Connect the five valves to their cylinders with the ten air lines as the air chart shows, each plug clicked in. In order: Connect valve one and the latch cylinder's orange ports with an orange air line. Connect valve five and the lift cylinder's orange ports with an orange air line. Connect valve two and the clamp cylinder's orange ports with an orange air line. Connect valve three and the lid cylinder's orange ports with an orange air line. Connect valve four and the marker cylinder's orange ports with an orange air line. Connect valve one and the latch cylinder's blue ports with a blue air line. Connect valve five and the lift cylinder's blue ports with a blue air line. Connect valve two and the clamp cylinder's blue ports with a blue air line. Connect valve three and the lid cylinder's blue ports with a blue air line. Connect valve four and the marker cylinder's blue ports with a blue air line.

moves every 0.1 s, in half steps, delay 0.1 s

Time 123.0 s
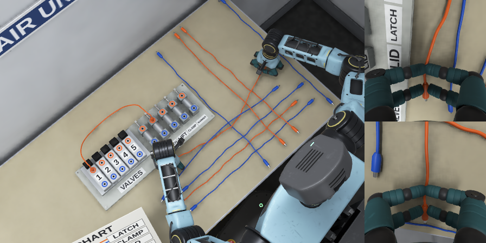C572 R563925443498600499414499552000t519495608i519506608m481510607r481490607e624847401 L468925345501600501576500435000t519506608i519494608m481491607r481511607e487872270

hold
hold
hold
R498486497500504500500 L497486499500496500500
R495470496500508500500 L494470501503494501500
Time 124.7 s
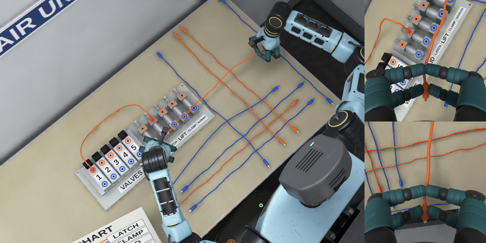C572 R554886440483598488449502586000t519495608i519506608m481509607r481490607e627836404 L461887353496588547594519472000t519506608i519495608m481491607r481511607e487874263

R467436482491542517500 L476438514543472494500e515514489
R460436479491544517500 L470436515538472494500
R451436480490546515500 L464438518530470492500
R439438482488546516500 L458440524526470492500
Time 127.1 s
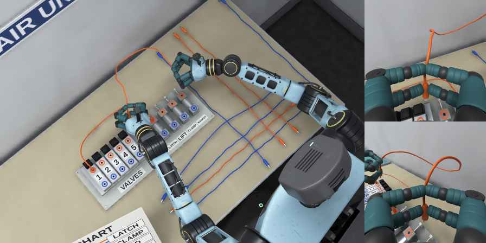C572 R470878418401516504505506600000t519495607i519506608m481509607r481490607e594873384 L433878385448535578585522547000t519506608i519495608m481491607r481511608e498876276

R467572422515544522500 L494574450547494505500i500511491
R466576425512548516500 L486578448547492501500t500491493i500512490m500511491r500488490
R464578429508546509500 L478578446540492498500m500512491r500487490
R462576434506540506500 L473574449531492498500i500513489r500487489
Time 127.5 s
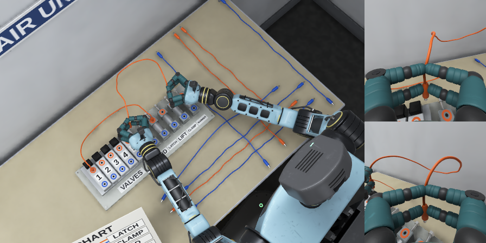C572 R464889407404502527527501596000t519495607i519506608m481509607r481490607e589882366 L432889378445512582583513554000t519506608i519494608m481490607r481511608e505882268

R468562445505528501500 L475560457521494497500t500490492m500513490r500486489
R477546460 L479544468i500514488r500486488
R489526476 L489524481m500514489r500485488
Lt500489491i500515487m500514488r500485487
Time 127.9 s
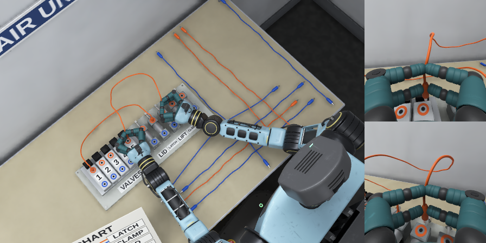C572 R459899398410498544544499590000t519495607i519506608m481509607r481490607e580883354 L427899371442501582581503558000t519506608i519495608m481491607r481511608e504882265

Li500515486m500515488r500484487
Lt500489490m500515487r500484486
R502500499 L502498499t500488490i500516485
Lt500490492i500514488m500513489r500485488
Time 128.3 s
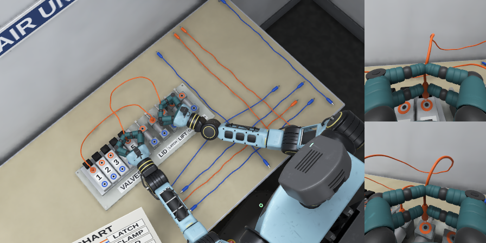C572 R458901397410498545545499590000t519495607i519506608m481509607r481490607e579883354 L427901369442501581581503558000t519506608i519495608m481491607r481511608e504882265

Lt500492494i500512491m500511492r500488491
L502498499t500493495i500509493m500508494r500491493
Lt500495497i500506496m500505497r500494496
R504498500i500482482 L504498500t500496497m500504497r500495496
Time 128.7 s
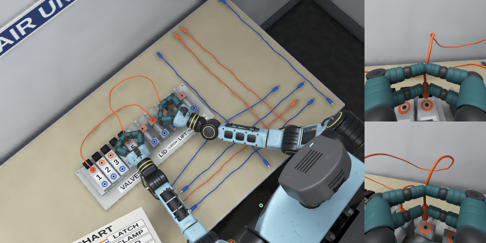C572 R458901397410498545545499590000t519495607i519506608m481509607r481490607e579883354 L426901369442501581581503558000t519506609i519494608m481491607r481511608e504882265

Lt500495497m500505497r500494496
Lt500495496i500507495m500506496r500493495
L503498501t500494496m500507496r500492495
Lt500494495i500508494m500508495r500492494
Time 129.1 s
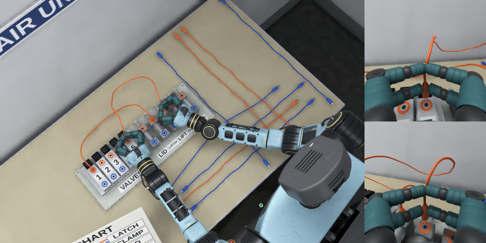C572 R458901397410499545545499590000t519495607i519506608m481509607r481490607e579883354 L427901370442501581581503558000t519506609i519494608m481490608r481511608e504882265

Lr500491494
Lt500493495i500509493m500509494r500491493
Li500510493r500490493
R503500501 Lt500492494i500510492m500510493r500489492
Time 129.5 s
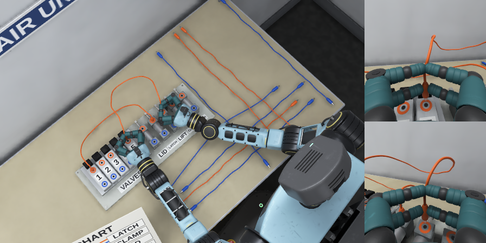C572 R458901397410499545545499590000t519495607i519506608m481509607r481490607e579883354 L427901370442501581581503558000t519506609i519494608m481490608r481511608e504882265

R503504501498500501500 L503502498501500502500i500511492
R503508501497500499500 L505508497502500503500t500492493i500511491m500511492r500488491
R502512499 L505512497
R502514499 L503514498t500494495i500509494m500508495r500492494
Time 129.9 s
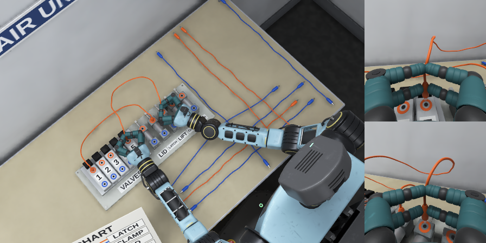C572 R458902397410499545545499590000t519495607i519506608m481509607r481490607e579883354 L427901370442500581581503558000t519506609i519494608m481490608r481511608e504882265

R502512499 L502514499t500496497i500506496m500505497r500495496
R502512499 L503512501t500497498i500503498m500502499r500497498
R500512500 L503512501
R500512500 L501510502i500504497m500503498
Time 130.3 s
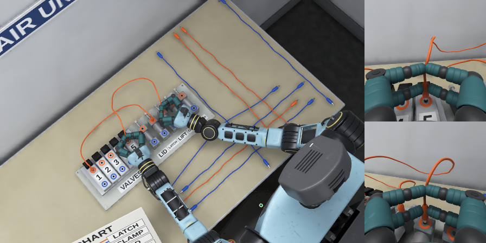C572 R458904397410499545545500590000t519495607i519506608m481509607r481490607e579882355 L427904370442499581581503558000t519506609i519494608m481490608r481511609e504882266

L500508500t500496497i500505497m500505497r500495497
hold
Lt500497498i500504498m500502499r500498499
hold
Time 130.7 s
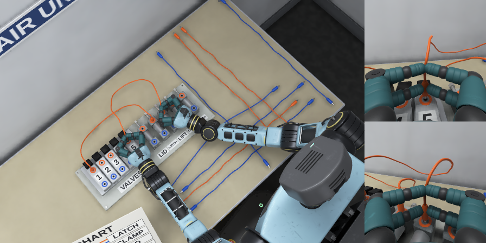C572 R458905397411499545545500589000t519495607i519506608m481509607r481490607e578882356 L427905370442499581581503558000t519506609i519494609m481491608r481510608e503882267

hold
hold
hold
Lt500497498i500505497m500502499r500498499
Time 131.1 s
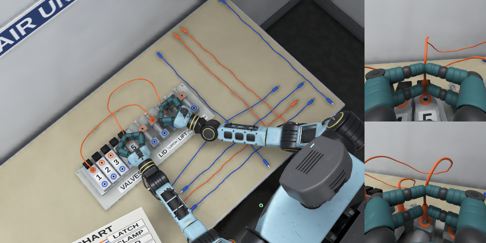C572 R458905397410499545545500590000t519495607i519506608m481509607r481490607e578882356 L427905370442499581581503558000t519506609i519494609m481491607r481509608e503882267

Lt500496498m500502499r500498499
Lt500496497i500506496m500503499r500498499
Lt500495497i500507496m500503499r500497499
L502496499i500507495m500503498r500497498
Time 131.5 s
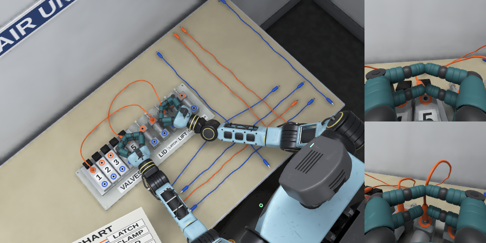C572 R458905397410499545545500590000t519495607i519506608m481509607r481490607e578882356 L427905370442499581581503558000t519505609i519494609m481493606r481507607e503882267

L503490498t500494496i500508494m500503498r500497498
L503488498t500495497i500507496m500501500r500499500
Lt500498499i500503498m500496502r500504502
Lt500499499i500502498
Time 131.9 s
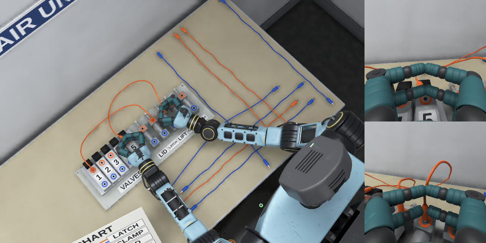C572 R458905397410499545545500590000t519495607i519506608m481509607r481490607e578882356 L427905370442499581581503558000t519505609i519494609m481495606r481506606e504882266

hold
R502498499
Lt500499498i500502498
hold
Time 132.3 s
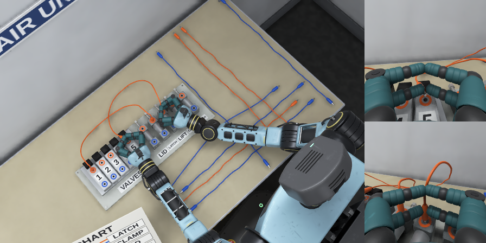C572 R458905397410500545545500590000t519495607i519506608m481509607r481490607e578882356 L427904370442499581581503558000t519506609i519493609m481491607r481509608e504882266

Lt500499499m500501500r500499500
Lt500499499
hold
R502494499 Lt500502500i500499500m500499501r500501501
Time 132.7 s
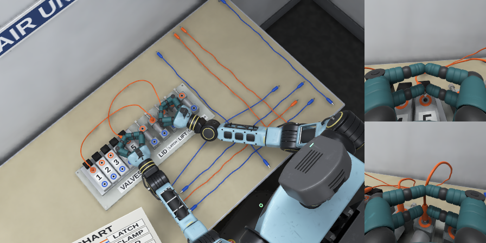C572 R458905397410500545545500590000t519495607i519506608m481509607r481490607e578882356 L427904370442499581581503558000t519506609i519493609m481492607r481509608e504882266

R504488500 Lt500507500i500493500m500495501r500504501
R503482498 Lt500510500i500490500m500493501r500506501
R503478498 L508496498m500494501r500505501
R502474499 L532486495496502500500i500495500m500497501
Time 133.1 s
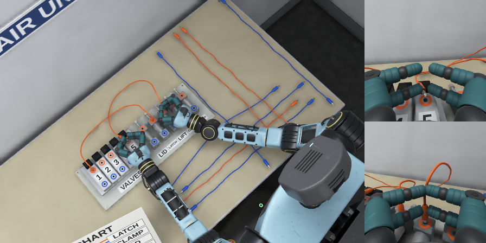C572 R458904397410500544544500590000t519495607i519506608m481509607r481490607e579882355 L427904370442499581581503558011t519514609i519487609m481487608r481512609e504882266

R502470499 L560474491489504502500t500501500i500499500
R503466498 L576464488471512503500
R503462498 L578456487456518504500t500499500
R503462498 L573454486447524505500i500501500
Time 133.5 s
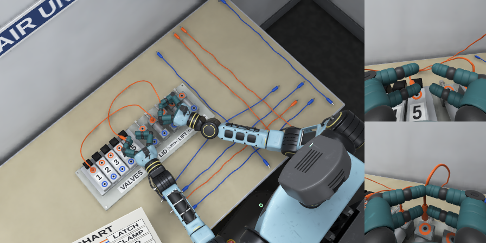C572 R458899397410500544544500590000t519495607i519506609m481509607r481490607e579883352 L436900369445507583583509555016t519516609i519484609m481485609r481514609e509885262

R502466499 L565458485443528505500
L557464483443530505500t500499500i500501500
R502488499 L551468480441534506500
R502494499 L546472476440536504500
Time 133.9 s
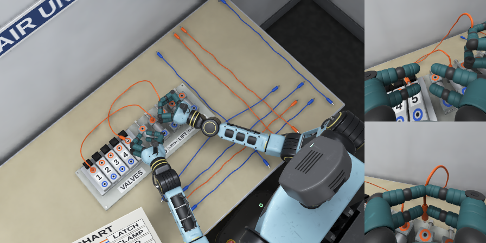C572 R458895397410500544544500590000t519495607i519506609m481509607r481490607e579883347 L446894366456531584589526537014t519515609i519485609m481485609r481514609e504884251

L542474473442536503500
L539478468441538502500
L537480465443540501500
L535482461443542501500
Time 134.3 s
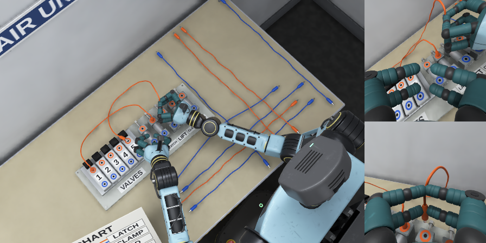C572 R458894397410499545545500590000t519495607i519506609m481509607r481490607e579883347 L452891362469554578593535513013t519515609i519485609m481485609r481514609e490877247

L534486459444542500500
L534488455444542500500
L533494453443540498500
L533496449443540498500
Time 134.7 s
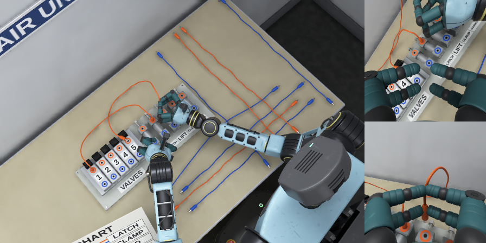C572 R458894397410499545545500590000t519495607i519506609m481509607r481490607e579883347 L459889355486578561591534477013t519515609i519485609m481485609r481514609e479869248

L533502444443540498500
L532508440444542500500
L530514436444540500500
L531524434444540500500
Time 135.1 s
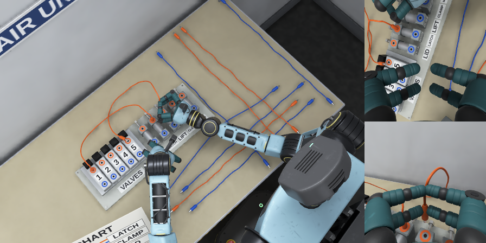C572 R458894397410499545545500590000t519495607i519506609m481509607r481490607e579883347 L465891345497593536582523448013t519515609i519485609m481485609r481514609e474863252

L530536432445538501500
L528550436453532502500
L523560443462524501500
L516558459
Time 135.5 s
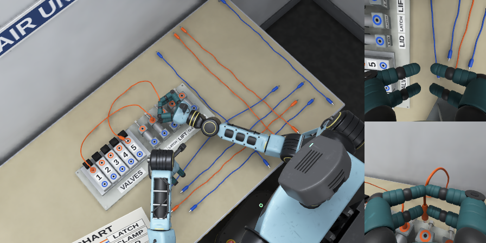C572 R458894397410499545545500590000t519495607i519506609m481509607r481490607e579883347 L469897334501600509569506428013t519515609i519485609m481485609r481514609e472860255

L510548473
L506530487496502500500
hold
hold
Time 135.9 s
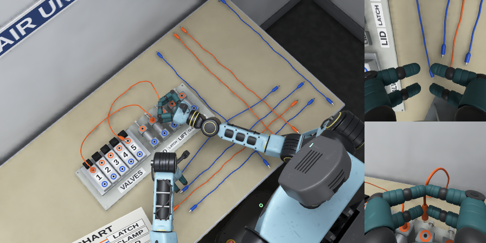C572 R458894397410499545545500590000t519495607i519506609m481509607r481490607e579883347 L471905330501600502566500425013t519515609i519485609m481485609r481514609e473862253

hold
hold
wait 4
Re504500523
Re511500542
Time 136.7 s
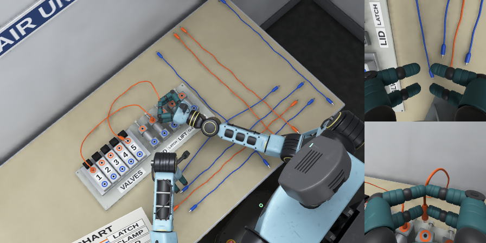C572 R458894397410499545545500590000t519495607i519506609m481509607r481490607e579883347 L471905329501600501566500425013t519515609i519485609m481485609r481514609e473862253

R502498499e515496563
Re516492576
Re513484587
Re510476593
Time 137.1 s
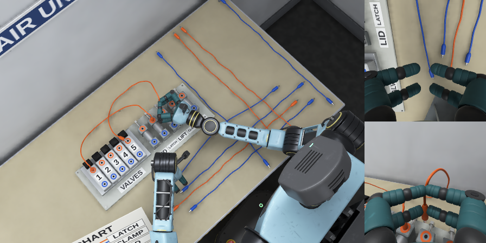C572 R458894397411499545545500589000t519495607i519506609m481509607r481490607e581883355 L471905329501600501566500425013t519515609i519485609m481485609r481514609e473862253

Re502466596
Re497458594 L502500499
R505498501499498498500e494456582
R506492503500496496500e500466560
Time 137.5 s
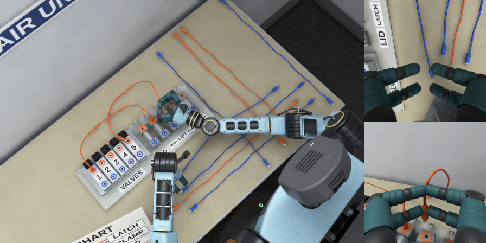C572 R458894397411499545545500589000t519495607i519506609m481509607r481490607e582879370 L471905330501600501566500425013t519515609i519485609m481485609r481514609e473862253

R508480502501492490500e510476545
R508462502505482488500
R508446502511472487500
R507432505518464492500
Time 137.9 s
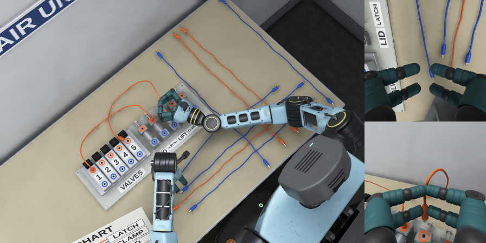C572 R458892397409502541541497591000t519495607i519506609m481509607r481490607e584874379 L471905329501600501566500425013t519515609i519485609m481485609r481514609e473862253

R502422508527458498500
R497418506534454506500
R493416504535452510500e505534460
R496430509535456508500e486562416
